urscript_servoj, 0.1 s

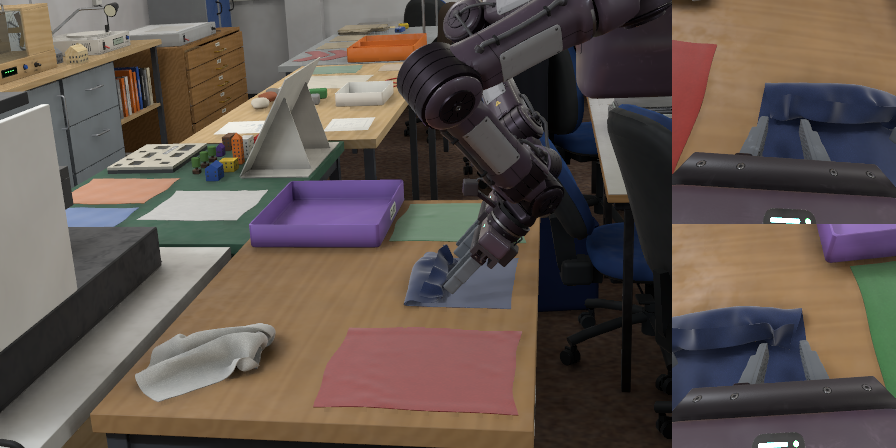R joints 71 25 -136 118 -20 -80 152, 341 -91 34, 67 0 -74, -1 -100 -1, 40. L joints 69 27 -138 118 -1 -80 133, 341 86 35, 67 0 -74, 0 -100 0, 40. Torso joints 837. Base. Camera 182 1648 618, 21 -93 -29, -98 -20 -7
servoj([1.2324, 0.4338, -2.3814, 2.0532, -0.3554, -1.3986, 2.6480]) # right
rq_move(162) # right
servoj([1.2112, 0.4636, -2.4165, 2.0567, -0.0219, -1.4028, 2.3251]) # left
rq_move(162) # left
set_torso([0.837])
set_base([0.000, 0.000, 0.0000])

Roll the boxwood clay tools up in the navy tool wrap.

servoj([1.2329, 0.4380, -2.3734, 2.0507, -0.3582, -1.3919, 2.6419]) # right
servoj([1.2133, 0.4716, -2.4104, 2.0560, -0.0245, -1.3951, 2.3198]) # left
set_base([-0.002, 0.000, -0.0006])
